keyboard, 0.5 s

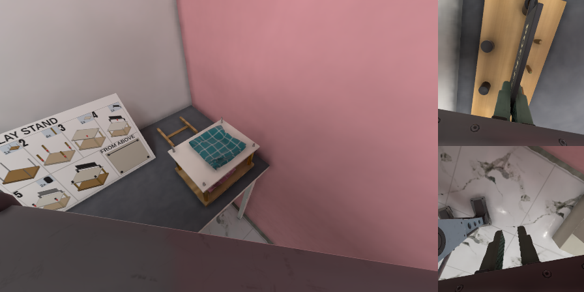R 315 887 -127, 0 100 0, 99 0 -15, 22. L -807 512 120, 0 100 1, 67 1 -74, 4. Base. Head 8 50. Camera 1389, 0 77 64, 100 0 0

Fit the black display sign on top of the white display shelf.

L> d26 r78 s28 x4
